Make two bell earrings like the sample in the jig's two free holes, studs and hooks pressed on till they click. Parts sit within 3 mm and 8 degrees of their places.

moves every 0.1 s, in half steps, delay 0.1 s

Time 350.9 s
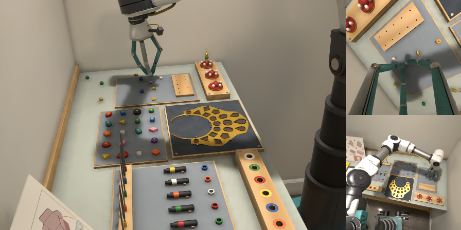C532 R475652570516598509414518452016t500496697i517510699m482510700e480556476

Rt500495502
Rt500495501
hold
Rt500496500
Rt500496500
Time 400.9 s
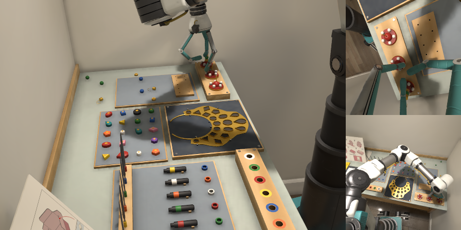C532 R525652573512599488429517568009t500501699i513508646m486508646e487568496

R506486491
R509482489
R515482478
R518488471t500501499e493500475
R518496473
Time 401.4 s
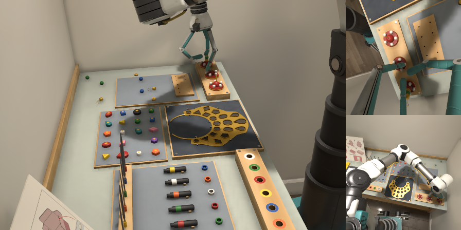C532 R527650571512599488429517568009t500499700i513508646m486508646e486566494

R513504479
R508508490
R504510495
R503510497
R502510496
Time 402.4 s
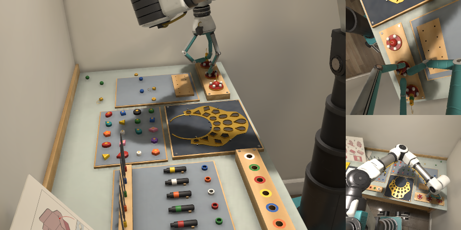C532 R528652568512599488429517569009t500501699i513508646m486508646e486568492

R501500498t500499501
R503490499t500499502
R506484500
R513482501t500499501
R524484504
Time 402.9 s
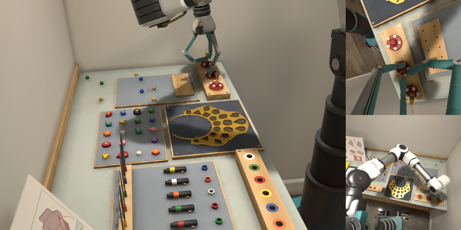C532 R528651568512599488429517568009t500500701i513508646m486508646e486567492

R536490506t500500499
R534496505
R524502504
R511506500
R504510500
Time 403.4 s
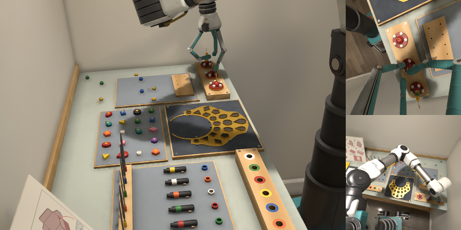C532 R534650569512599488429517569009t500500700i513508646m486508646e487568495

R503510499
R503510499
R502510496
R502512496
hold
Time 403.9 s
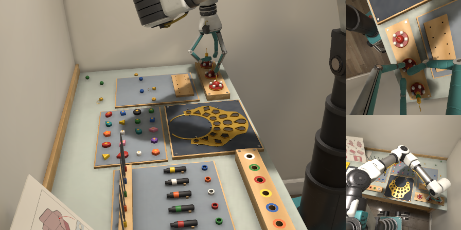C532 R534652569512599488429517568008t500500699i513508646m486508646e488569495

hold
Rt500500501
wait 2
R503500499
R502492501
R503486503t500500501
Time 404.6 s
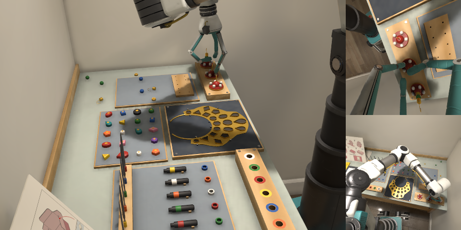C532 R534652569512599488429517568008t500500700i513508646m486508646e488569495

R505482509
R506482522
R507488531t500500499
R505496530
R503504519
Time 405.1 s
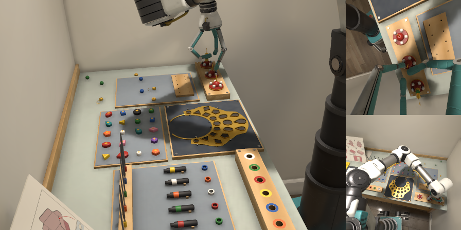C532 R534650573512599488429517568008t500500700i513508646m486508646e489569499

R503508508
R504510502e503512497
R503510499
R503510499
R501510498
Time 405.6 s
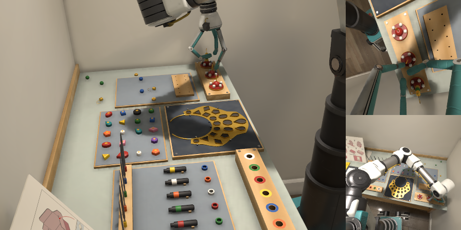C532 R534652575512599488429517568008t500500699i513508646m486508646e490570500

R502512496
Rt500500501
hold
hold
R501500498
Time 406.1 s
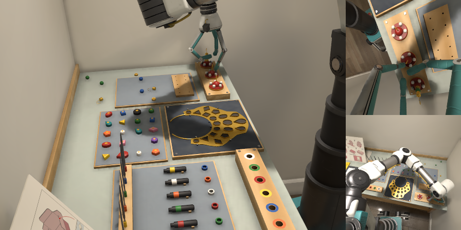C532 R534652575512599488429517569009t500501699i513508646m486508646e490571500

R500492500
R497484501t500499501
R492480503t500499501
R482482508
R471490512t500500499
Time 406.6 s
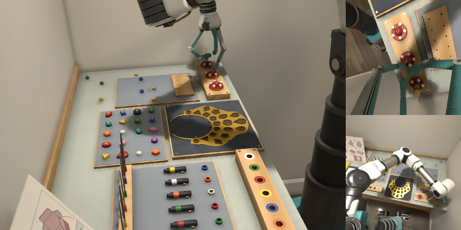C532 R533650576512599488429517568009t500499701i513508646m486508646e489569500

R474498511t500501499
R484502508
R495506502
R500510500500500500500
R501512498
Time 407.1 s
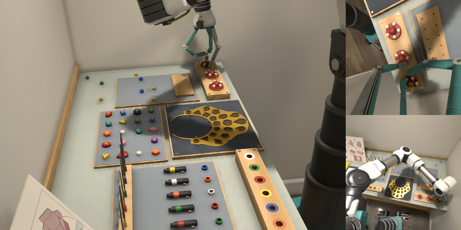C532 R529651577512599488429517568009t500500700i513508646m486508646e489569500

R502512496
R502510496
R502512496
hold
Rt500499501
